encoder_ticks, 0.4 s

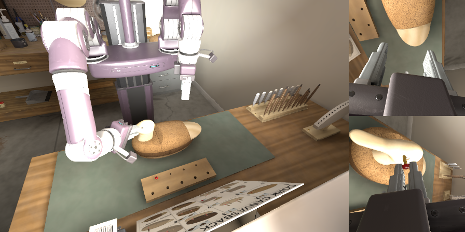R joints 5 70 9 65 -146 -88 -57, 429 -94 200, -59 62 -52, -23 49 84, 11. L joints -12 25 -1 123 -1 34 -100, 397 120 311, 0 1 -100, -92 39 0, 59. Torso joints 859. Base. Camera 871 -131 644, -69 31 -65, 37 93 4
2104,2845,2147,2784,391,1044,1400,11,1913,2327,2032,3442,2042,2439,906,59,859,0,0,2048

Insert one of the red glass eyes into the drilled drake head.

2106,2853,2143,2777,382,1030,1420,0,1913,2327,2032,3442,2042,2439,906,59,859,0,0,2048
